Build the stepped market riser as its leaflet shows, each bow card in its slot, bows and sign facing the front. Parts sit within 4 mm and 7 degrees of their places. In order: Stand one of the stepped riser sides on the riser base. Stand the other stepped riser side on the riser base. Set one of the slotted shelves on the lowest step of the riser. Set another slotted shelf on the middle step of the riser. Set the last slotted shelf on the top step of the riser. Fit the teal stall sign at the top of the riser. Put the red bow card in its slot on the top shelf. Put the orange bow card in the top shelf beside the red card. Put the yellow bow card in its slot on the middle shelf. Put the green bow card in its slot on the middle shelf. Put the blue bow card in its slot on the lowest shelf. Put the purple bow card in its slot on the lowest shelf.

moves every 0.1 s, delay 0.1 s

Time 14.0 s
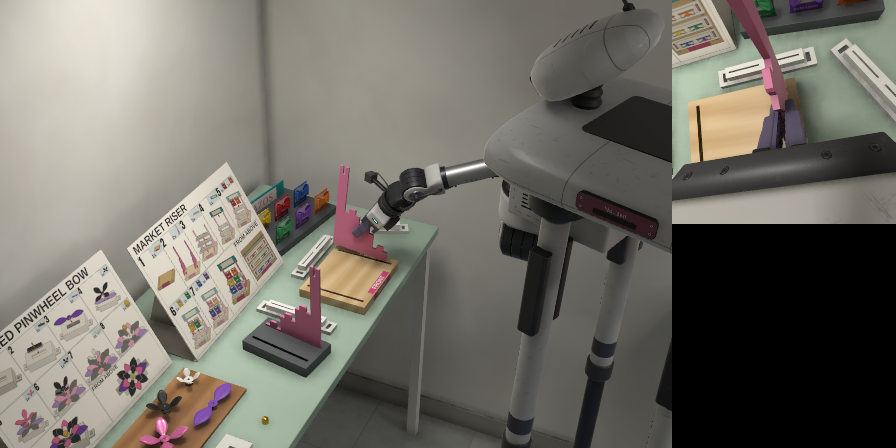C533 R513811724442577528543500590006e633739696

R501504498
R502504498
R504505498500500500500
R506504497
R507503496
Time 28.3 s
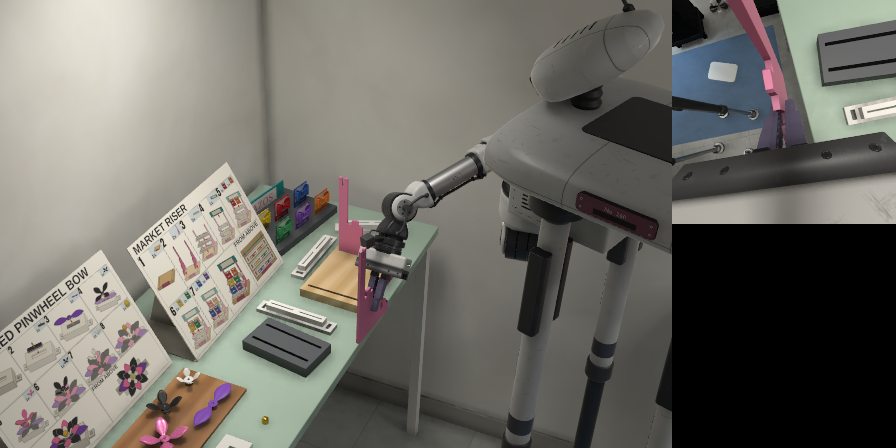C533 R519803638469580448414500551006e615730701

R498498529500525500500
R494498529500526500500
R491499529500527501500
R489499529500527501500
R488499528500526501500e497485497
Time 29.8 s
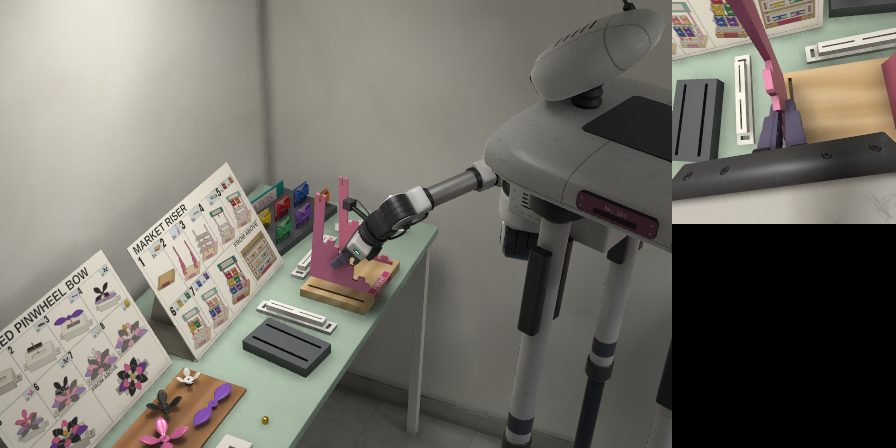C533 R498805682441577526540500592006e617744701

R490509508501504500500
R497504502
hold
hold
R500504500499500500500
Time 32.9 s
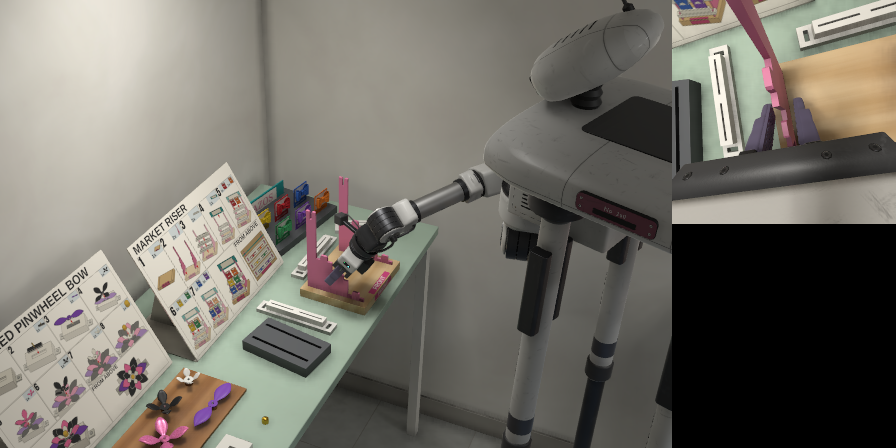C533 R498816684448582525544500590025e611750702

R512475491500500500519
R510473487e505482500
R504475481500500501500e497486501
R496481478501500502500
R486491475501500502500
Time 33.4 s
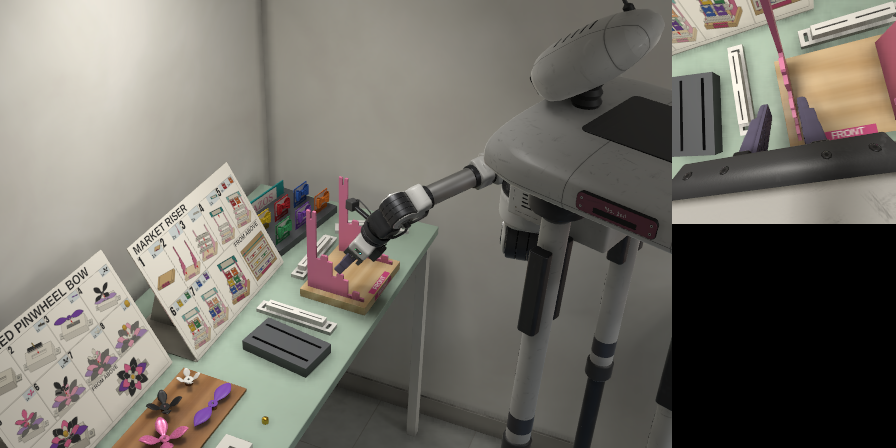C533 R503802677448581526545501590040e615742702

R477501472501501502500
R471513472501501502500
R469524476501500502500
R469530484501500503500e460524496
R472533494501501503500
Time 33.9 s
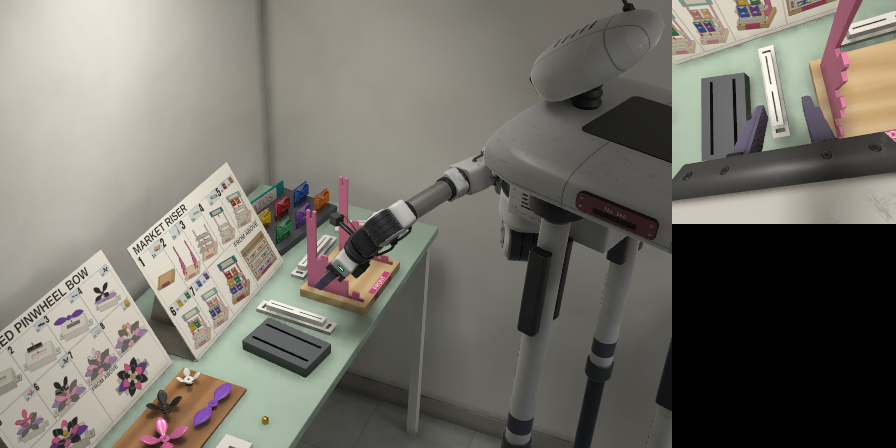C533 R491805663445579528545500589044e595750703

R476528502
R480519506501500501500
R486510507
R494505504
hold
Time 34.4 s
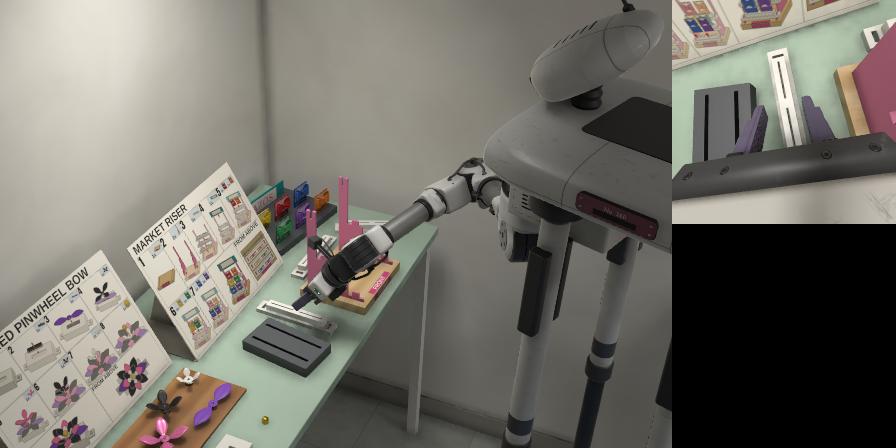C533 R479818663443577529546500589044e584758701

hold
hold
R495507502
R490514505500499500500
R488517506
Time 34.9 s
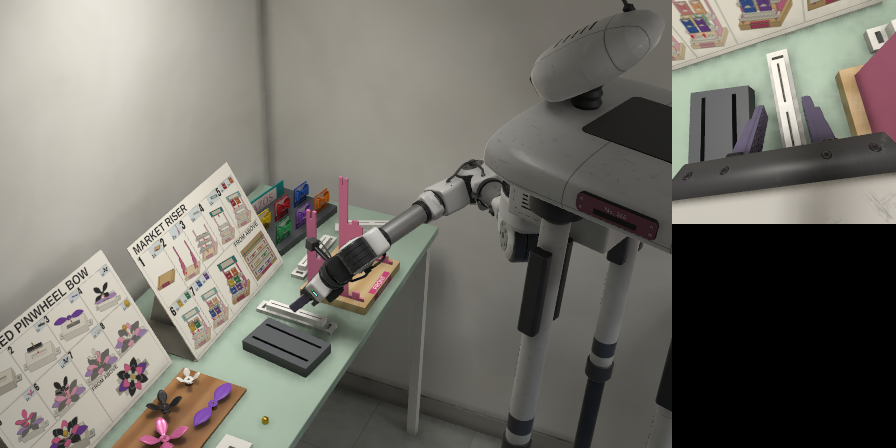C533 R477820664443577529546500589044e583759700

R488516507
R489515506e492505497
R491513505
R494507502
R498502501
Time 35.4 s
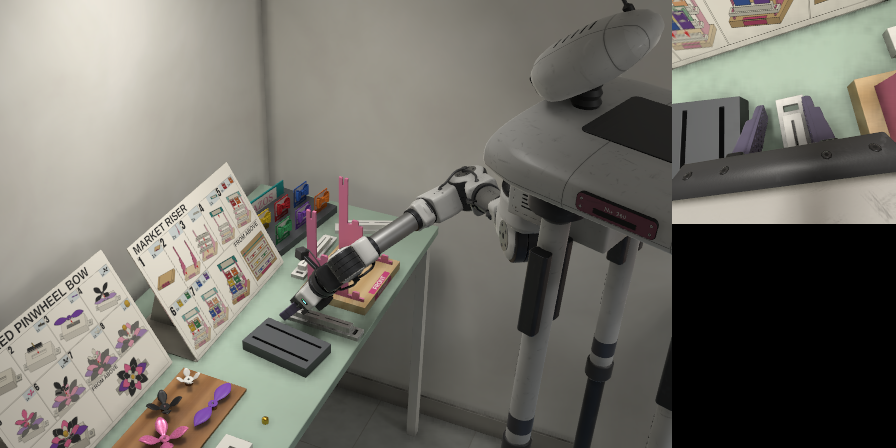C533 R472828667443577529545500589044e580763699

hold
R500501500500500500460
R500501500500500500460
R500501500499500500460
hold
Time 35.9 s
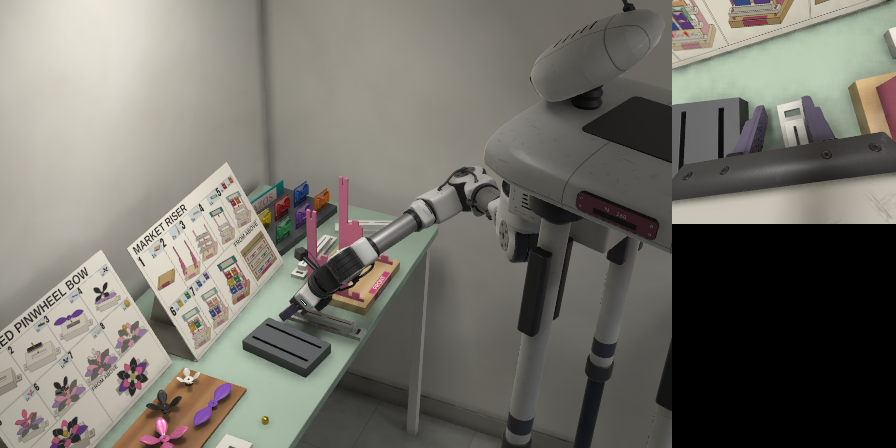C533 R471828667442576529545500589041e579763699

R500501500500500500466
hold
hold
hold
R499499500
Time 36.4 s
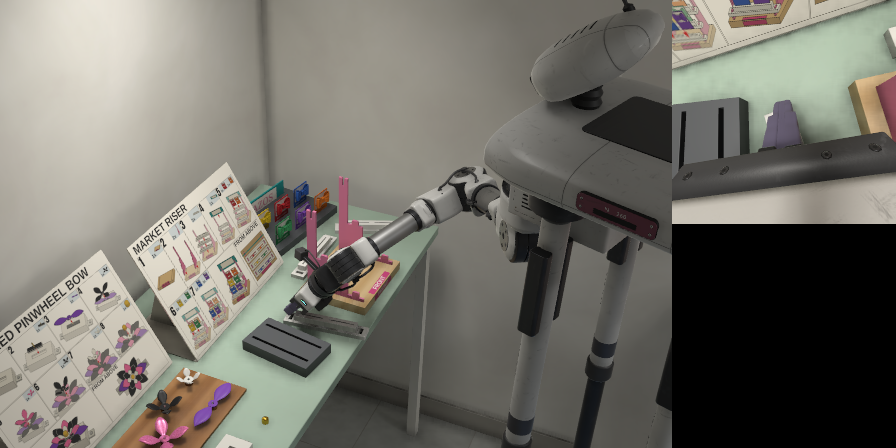C533 R472828667442576529545500589000e579763699

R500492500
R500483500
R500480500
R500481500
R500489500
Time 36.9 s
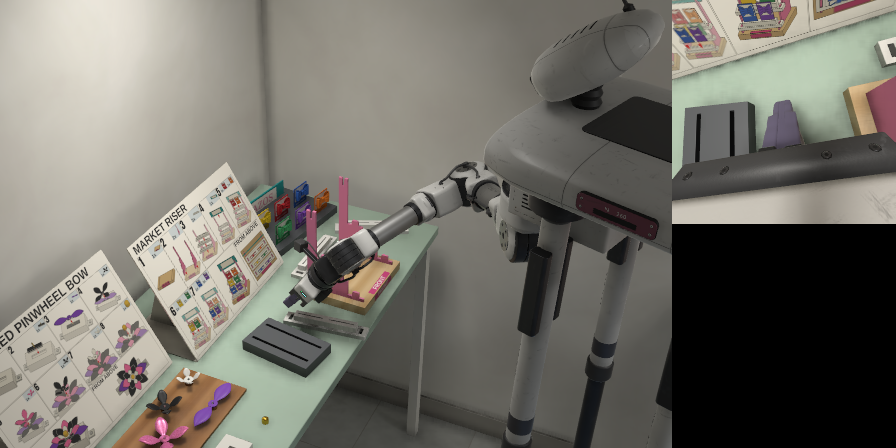C533 R471822667442577529545500589000e580760700

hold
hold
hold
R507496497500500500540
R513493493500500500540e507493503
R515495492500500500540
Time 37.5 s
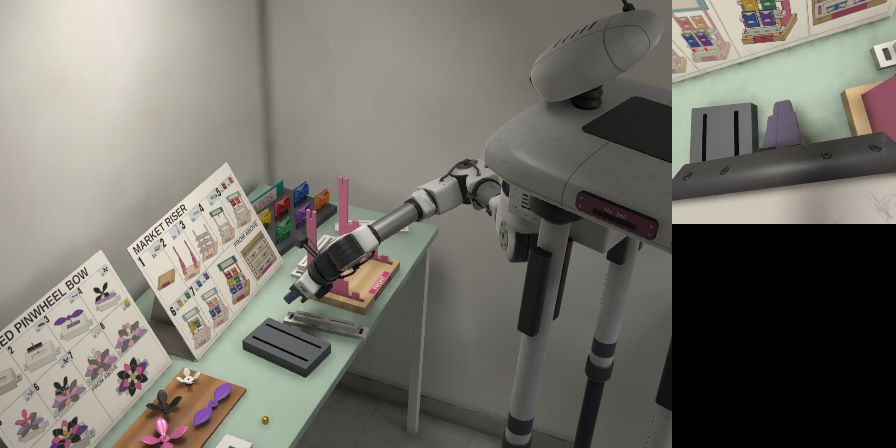C533 R473819667442577529545500589000e580758700

R513500493500500500540
R507505497500500500536
R501509500
R499507500
hold
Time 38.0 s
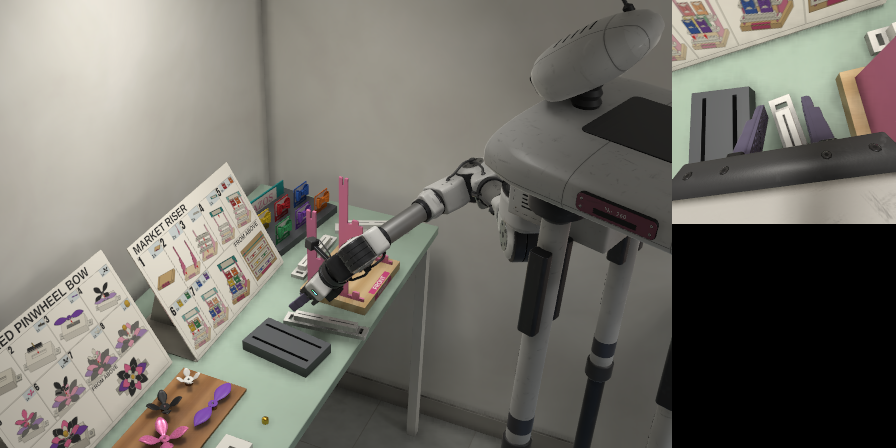C533 R478820664442576529545500589044e583758701

hold
R509491496
R518483492500498500500
R527482488500494500500
R532487487500492500500
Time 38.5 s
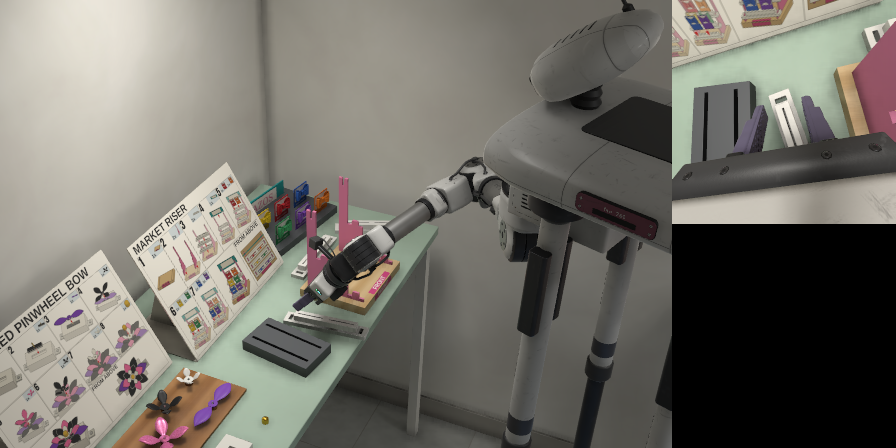C533 R481817662442576528544500590044e586757701

R531498488500492500500e529489503
R525509490500493500500
R515517494500495499500
R505518497500497499500
R501512499
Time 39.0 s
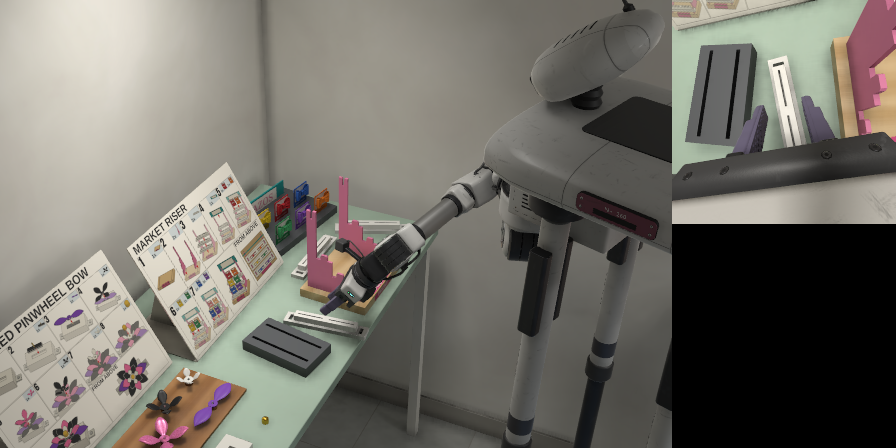C533 R495817657439576520532500595044e599754702

hold
hold
hold
R495506502
R490512504
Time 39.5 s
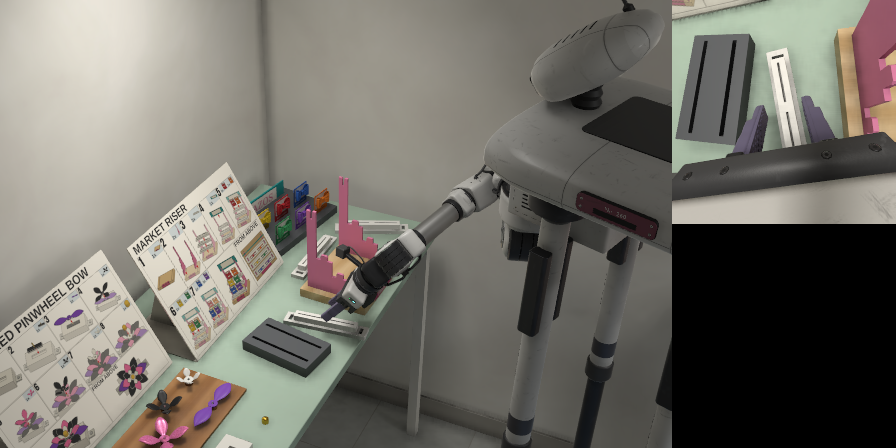C533 R495820657439577520531500595044e599756702

R488514504
R489513503500500501500
R491512503
R492511503
R495507502
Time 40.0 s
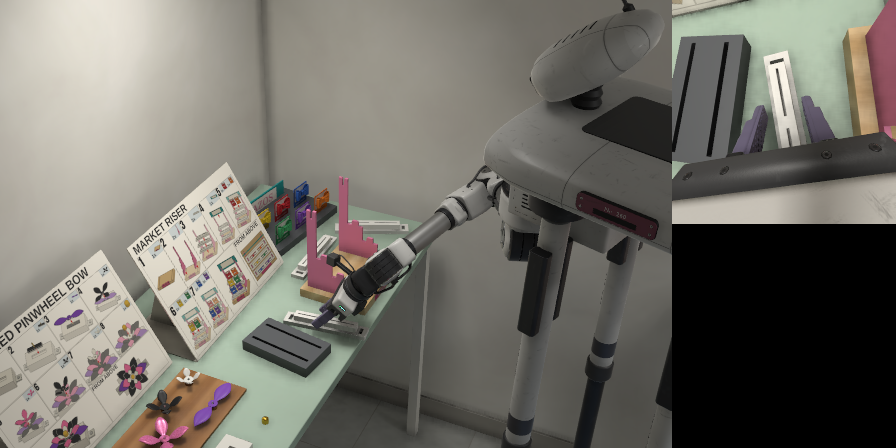C533 R490828659438576520531500595044e596761701

R498502500
hold
R500500500500500500460
R500500500500500500460
R500500500500500500460
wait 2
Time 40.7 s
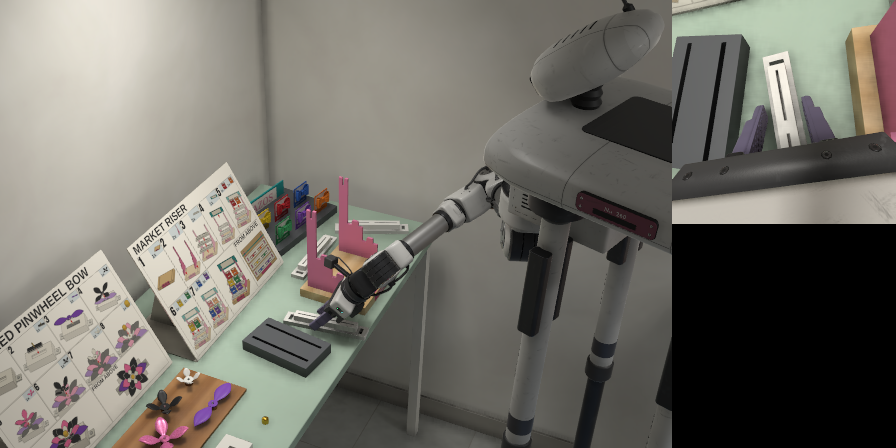C533 R489829659438576520531500595038e595762701

R500500500500500500490
R500498500500500500490
R500491500500500500490e499490503
R500483500
R500480500
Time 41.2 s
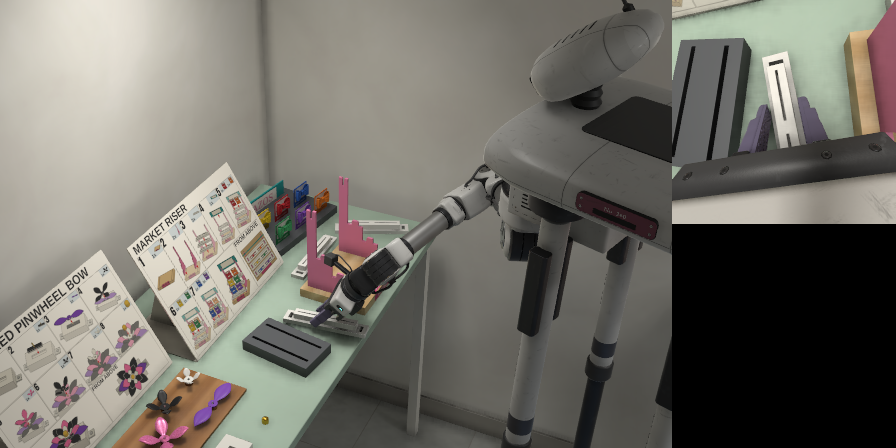C533 R489826659438576520531500595035e595760701

R500481500
R500489500
R500496500
hold
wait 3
R500509500
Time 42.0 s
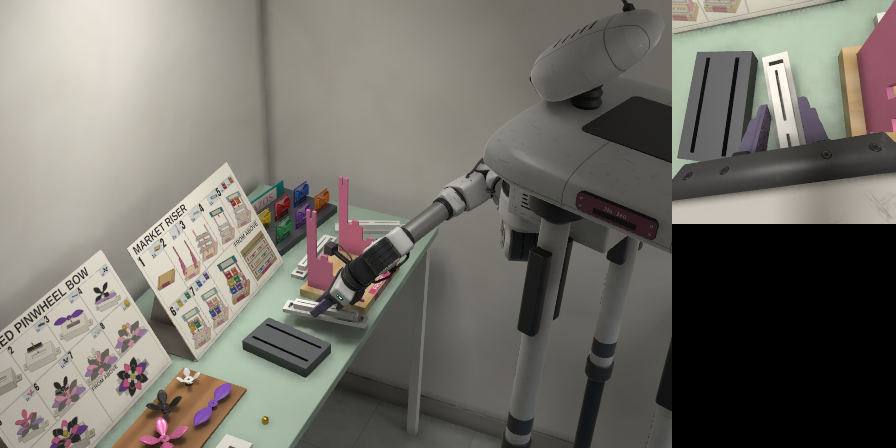C533 R489820659438576520531500595035e595756702

R500517500
R500520500
R500518500500500500510e498508498
R500511500500500500507e499504499
hold
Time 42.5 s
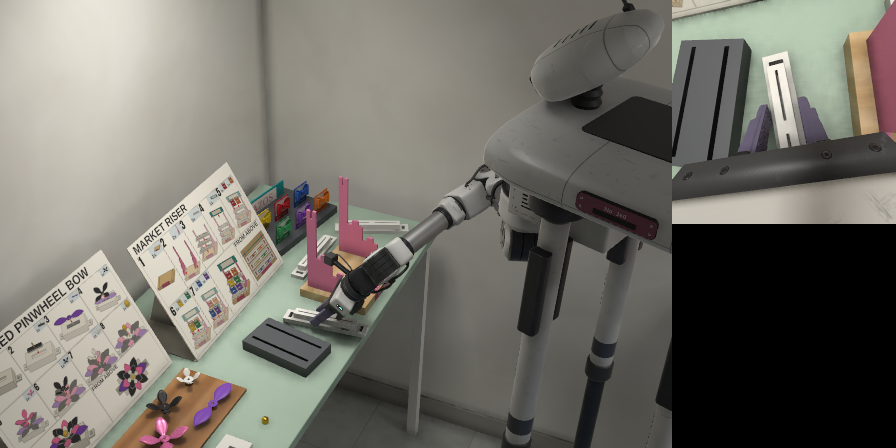C533 R488828659438576520531500595035e594761701

R501500500
hold
R500499500
R500497500500500500460
R500497500500500500460
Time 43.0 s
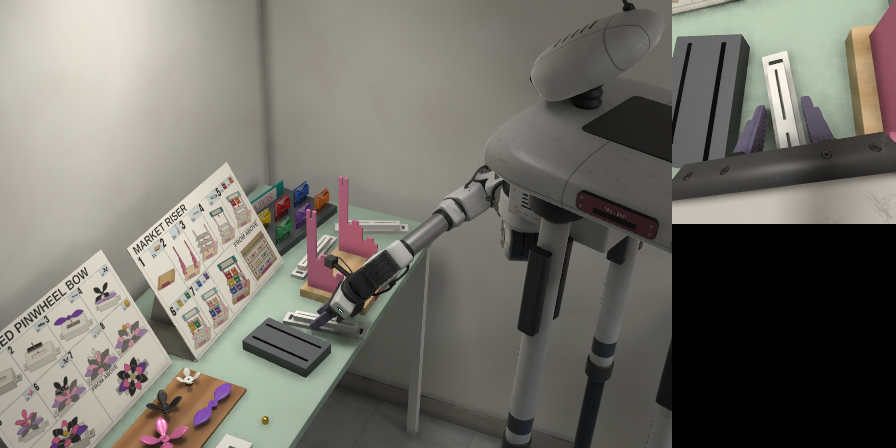C533 R489828659438576520531500595042e595761701

R500499500500500500472
hold
R500499500
R500491500
R500483500
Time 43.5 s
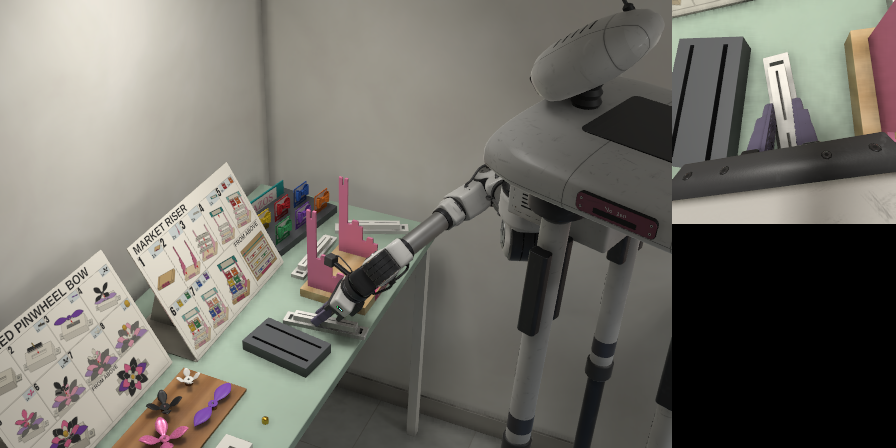C533 R489827659438576520531500595021e595761701

R500480500
R500481500
R500488500
hold
hold
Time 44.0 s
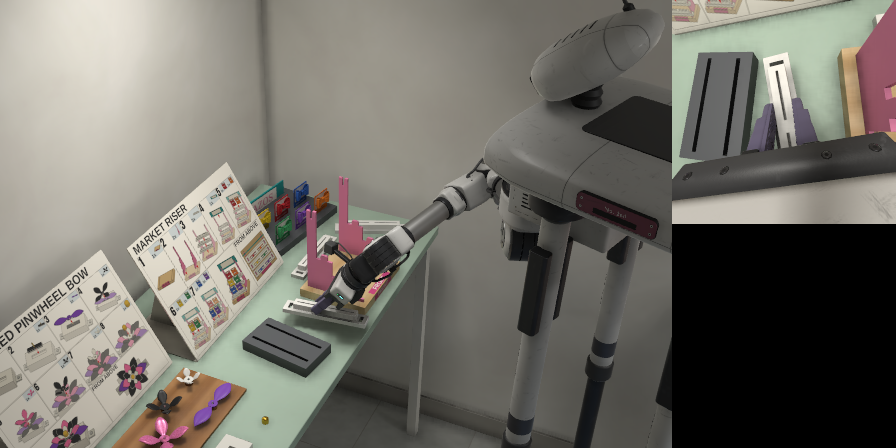C533 R489819659438576520531500595021e595756702

hold
R501487500e499488502
R503472501500502500500e501480504
R506459502500508499500e498479504
R509452504500514500500e494480502
R512451505500520500500e488480502
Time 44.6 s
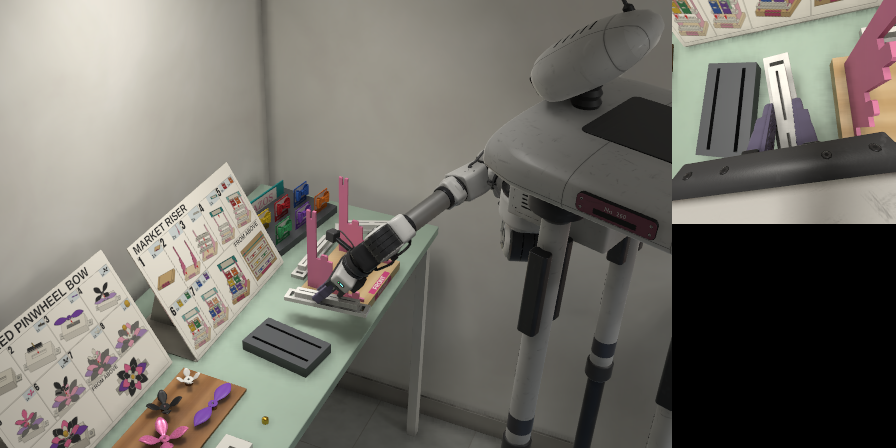C533 R490808660440576523536500593021e595749703

R514453507500524500500e481482500
R516454508500526499500e477483499
R518455510501527499500
R522457511501527500500e484458498
R526461514501526500500e495438495
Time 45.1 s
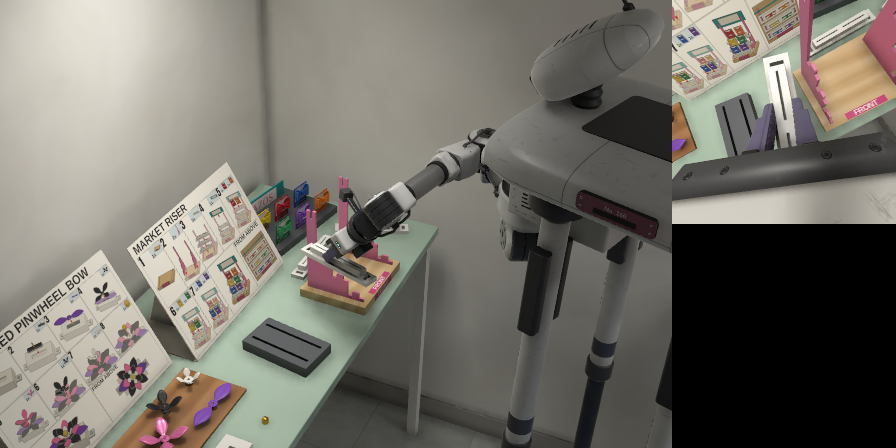C533 R498783663455577546571500570021e586739703

R530468517500525500500e507437491
R532479520500523500500e516446489
R531495523500522499500e517463491
R530510525500523499500e513485496
R527523526500524500500
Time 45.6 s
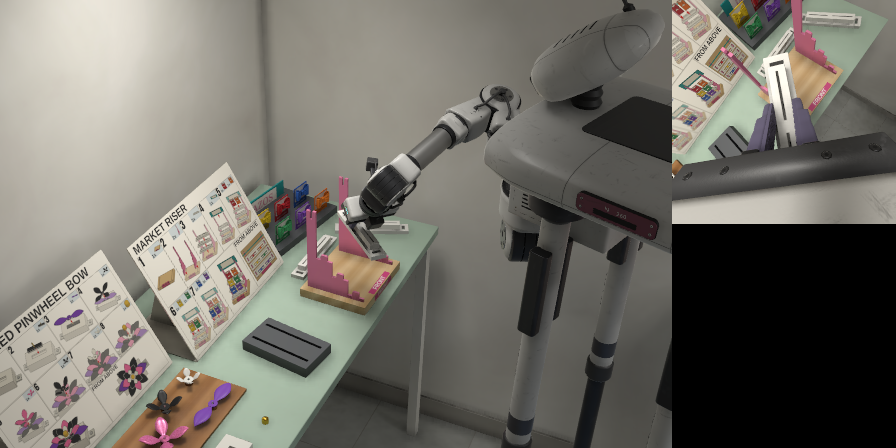C533 R514770673479576561595500532021e590711700

R524532526500525500500e500504501
R520537525500526500500e492500499
R515539523500526500500
R511541522500526500500e484515503
R507543522500524500500e482513502
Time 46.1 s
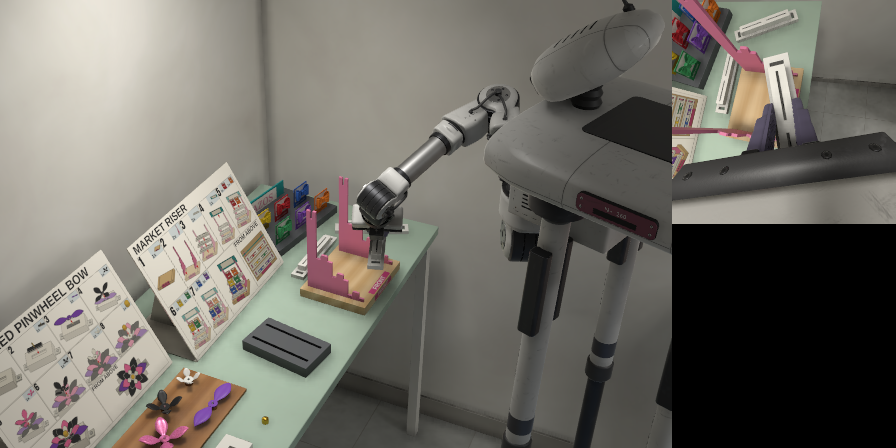C533 R525787687509576564599500485021e590714700

R502543522500519500500e485518503
R498542521500513500500
R495535517500507500500
R494525511
R496513505
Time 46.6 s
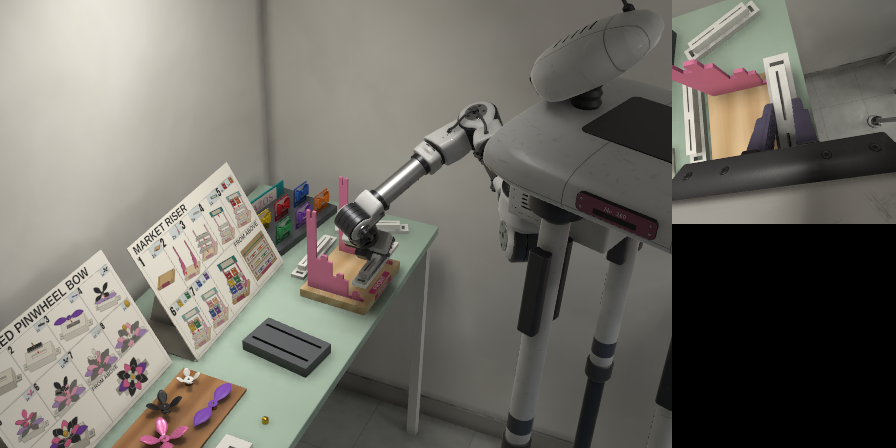C533 R526809698529576558589500455021e582725702

hold
hold
R500499500
hold
hold
R497503503
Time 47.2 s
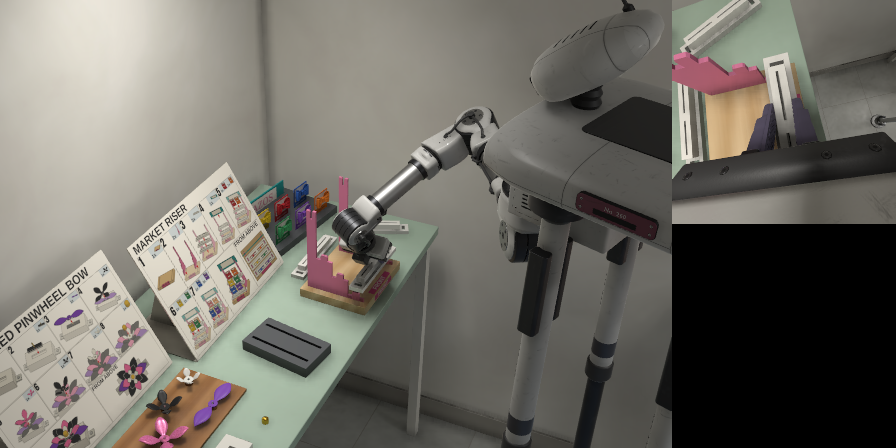C533 R525813700529576558590500455021e581727702

R494506505499499501500
R496507504
R499507501
R500507500
R499507500
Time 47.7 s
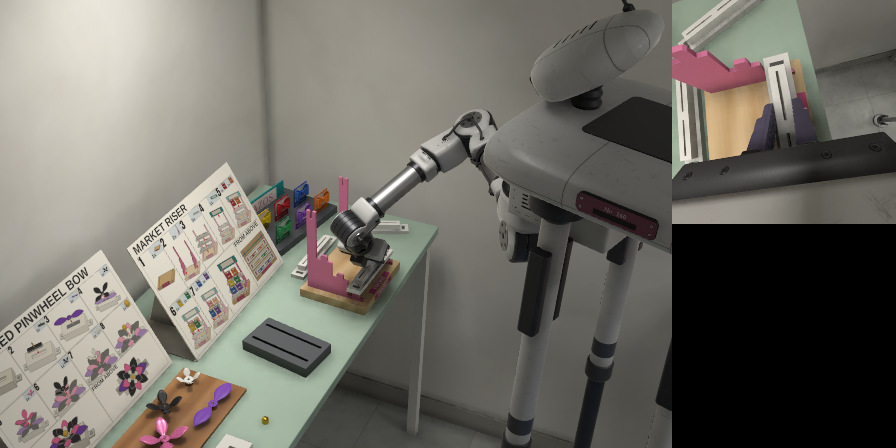C533 R524816701528577557590500456021e580729702

R499508500
R500509500
R500507500
hold
hold
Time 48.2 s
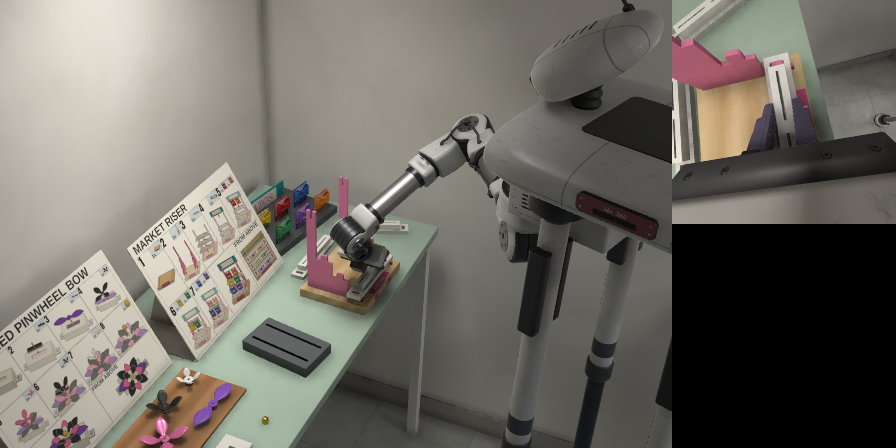C533 R524820701528577558590500456021e579731702

R499500500500500500512
hold
hold
hold
hold
hold
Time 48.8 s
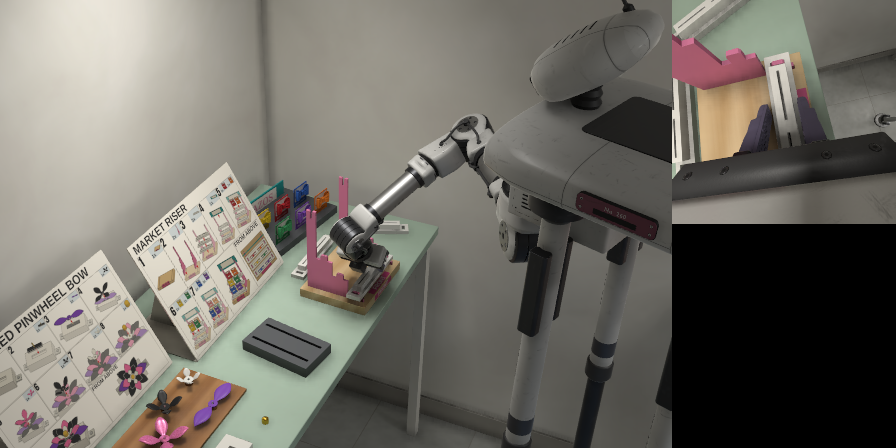C533 R523820701528577558590500456033e579732702

R500499499
R498493495
R495485489
R496479486
R498474487
R500466492
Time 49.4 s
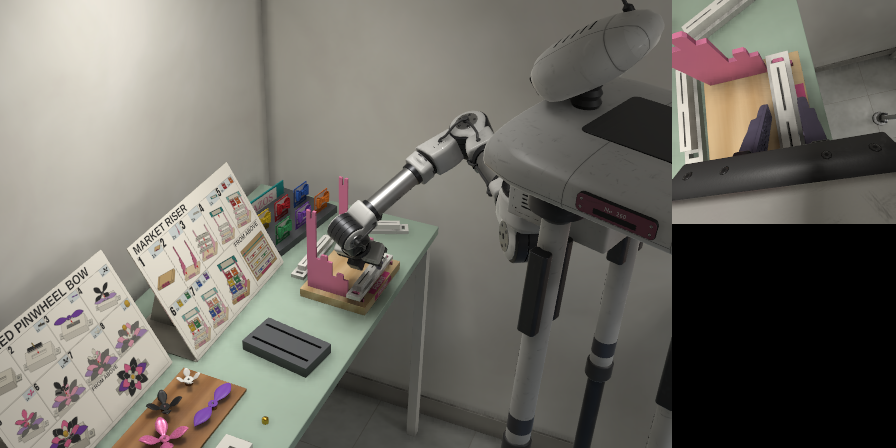C533 R522814697528577558590501456033e578729702

R501458496
R501453500
R501451504
R500452505
R500452505
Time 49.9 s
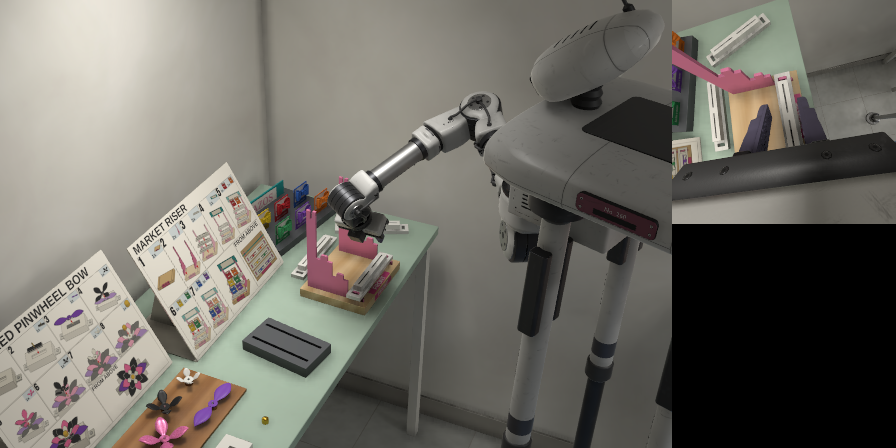C533 R522791696527577558590501456033e583715700

R499454504
R499457503
R499466502
R499476501
R500487500
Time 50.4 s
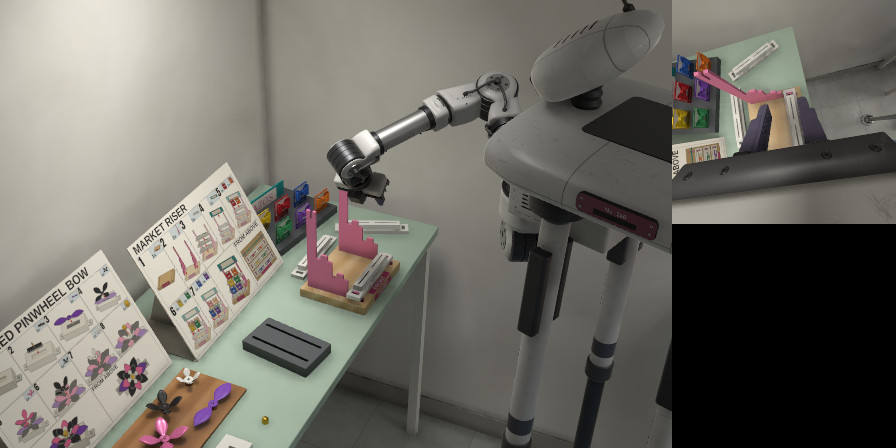C533 R522768697528577557590501456033e588703696

R500496500
hold
hold
hold
B507499501
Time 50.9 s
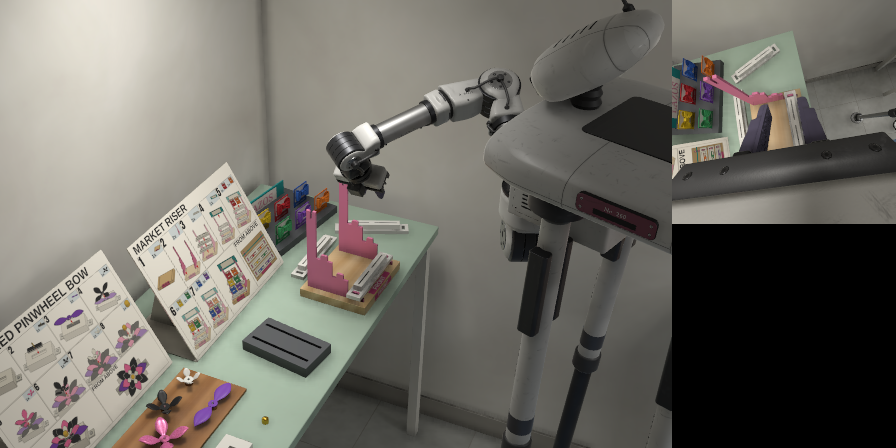C533 R522765697528577557590500456033e588701695

B519496504
B532493507
B544491509
B553490510
B558489511
